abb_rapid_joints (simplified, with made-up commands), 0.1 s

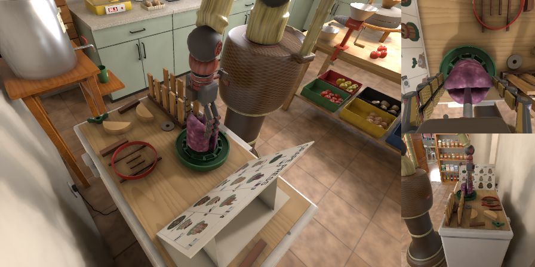R joints -30 21 33 96 -1 30 18, 490 269 175, -1 -1 -100, 22 -97 1, 106. Torso joints 406. Base. Camera 746 710 674, -35 -58 -73, -89 46 6
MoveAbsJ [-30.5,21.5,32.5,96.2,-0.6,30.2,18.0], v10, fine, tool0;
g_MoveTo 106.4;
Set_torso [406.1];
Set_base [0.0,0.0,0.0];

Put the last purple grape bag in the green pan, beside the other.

MoveAbsJ [-30.9,21.1,33.2,96.9,0.0,28.5,17.4], v30, fine, tool0;
g_MoveTo 93.5;
